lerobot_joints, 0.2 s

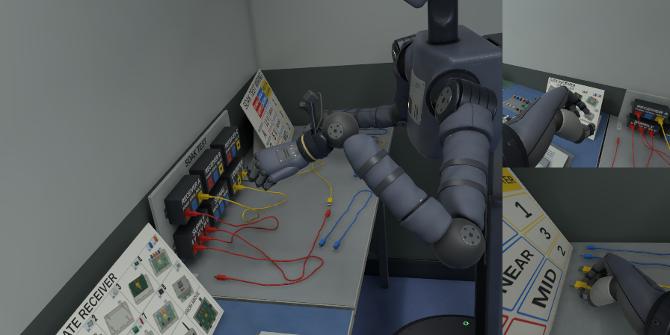R joints -8 36 26 73 -10 -49 119, 390 -751 13, 61 -29 -74, -43 -90 0, 1, tips 16 36 124, 15 60 125, 6 43 71, -10 40 63, -22 40 57. L joints 26 55 -1 128 51 -75 70, 533 276 384, 41 -52 -75, -89 -40 -21, 11, tips 15 -29 124, 15 -65 126, 6 -44 74, -10 -40 66, -21 -39 60. Torso joints 758. Base. Camera 474 1423 953, 6 -90 -43, -99 1 -15
{"right_j1.pos": -8.1, "right_j2.pos": 36.2, "right_j3.pos": 26.1, "right_j4.pos": 72.7, "right_j5.pos": -10.1, "right_j6.pos": -48.8, "right_j7.pos": 119.3, "right_grip.pos": 1, "right_thumb_x.pos": 16.2, "right_thumb_y.pos": 35.8, "right_thumb_z.pos": 124.2, "right_index_x.pos": 15.4, "right_index_y.pos": 59.6, "right_index_z.pos": 125.4, "right_middle_x.pos": 6.3, "right_middle_y.pos": 43.2, "right_middle_z.pos": 71.2, "right_ring_x.pos": -10.1, "right_ring_y.pos": 40.0, "right_ring_z.pos": 63.4, "right_little_x.pos": -21.5, "right_little_y.pos": 39.6, "right_little_z.pos": 56.6, "left_j1.pos": 26.4, "left_j2.pos": 54.8, "left_j3.pos": -1.1, "left_j4.pos": 128.4, "left_j5.pos": 50.9, "left_j6.pos": -75.1, "left_j7.pos": 69.6, "left_grip.pos": 11, "left_thumb_x.pos": 14.6, "left_thumb_y.pos": -28.6, "left_thumb_z.pos": 124.2, "left_index_x.pos": 15.0, "left_index_y.pos": -65.2, "left_index_z.pos": 125.9, "left_middle_x.pos": 6.2, "left_middle_y.pos": -43.6, "left_middle_z.pos": 74.1, "left_ring_x.pos": -10.2, "left_ring_y.pos": -40.3, "left_ring_z.pos": 65.8, "left_little_x.pos": -21.1, "left_little_y.pos": -38.7, "left_little_z.pos": 59.7, "t1.pos": 758.4, "forward.pos": 0.0, "left.pos": 0.0, "turn_left.pos": 0.0}

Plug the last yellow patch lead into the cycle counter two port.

{"right_j1.pos": -7.9, "right_j2.pos": 36.2, "right_j3.pos": 26.0, "right_j4.pos": 72.2, "right_j5.pos": -10.0, "right_j6.pos": -48.6, "right_j7.pos": 119.3, "right_grip.pos": 0, "right_thumb_x.pos": 18.1, "right_thumb_y.pos": 59.7, "right_thumb_z.pos": 114.6, "right_index_x.pos": 20.3, "right_index_y.pos": 36.6, "right_index_z.pos": 115.7, "right_middle_x.pos": 6.3, "right_middle_y.pos": 43.3, "right_middle_z.pos": 68.1, "right_ring_x.pos": -10.1, "right_ring_y.pos": 40.1, "right_ring_z.pos": 59.7, "right_little_x.pos": -20.5, "right_little_y.pos": 40.7, "right_little_z.pos": 54.7, "left_j1.pos": 26.7, "left_j2.pos": 54.7, "left_j3.pos": -1.4, "left_j4.pos": 128.4, "left_j5.pos": 50.8, "left_j6.pos": -75.3, "left_j7.pos": 69.7, "left_grip.pos": 11, "left_thumb_x.pos": 14.5, "left_thumb_y.pos": -28.2, "left_thumb_z.pos": 124.4, "left_index_x.pos": 14.8, "left_index_y.pos": -65.0, "left_index_z.pos": 125.8, "left_middle_x.pos": 6.2, "left_middle_y.pos": -43.3, "left_middle_z.pos": 74.3, "left_ring_x.pos": -10.3, "left_ring_y.pos": -40.4, "left_ring_z.pos": 65.6, "left_little_x.pos": -20.7, "left_little_y.pos": -38.6, "left_little_z.pos": 59.7, "t1.pos": 758.3, "forward.pos": 0.2, "left.pos": 0.0, "turn_left.pos": 0.0}
